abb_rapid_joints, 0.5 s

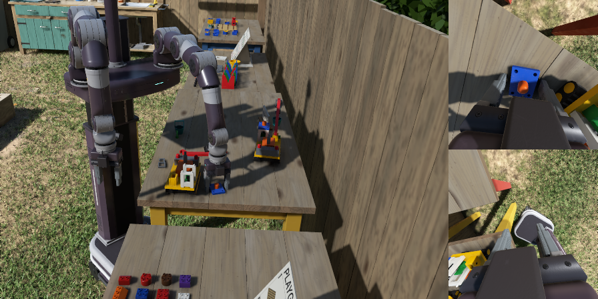R joints 20 35 47 95 -2 3 31, 344 -291 921, 0 0 -100, -75 -67 0, 56. L joints -13 88 0 71 0 21 -13, 500 84 812, 0 0 -100, -45 -89 0, 70. Torso joints 874. Base. Camera 1461 -848 1677, -63 63 -46, 69 72 4
T_ROB_R: MoveAbsJ [19.6,34.9,47.5,94.9,-2.2,2.8,30.9], vmax, fine, tool0;
T_ROB_R: g_MoveTo 56.1;
T_ROB_L: MoveAbsJ [-13.5,87.8,-0.3,71.1,-0.3,21.3,-13.3], vmax, fine, tool0;
T_ROB_L: g_MoveTo 70.1;
Set_torso [874.2];
Set_base [0.0,0.0,0.0];

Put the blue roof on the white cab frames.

T_ROB_R: g_MoveTo 55.5;
T_ROB_L: MoveAbsJ [-13.4,87.8,-0.3,71.1,0.2,21.4,-13.8], vmax, fine, tool0;
T_ROB_L: g_MoveTo 40.8;
Set_base [-0.1,-0.1,0.0];
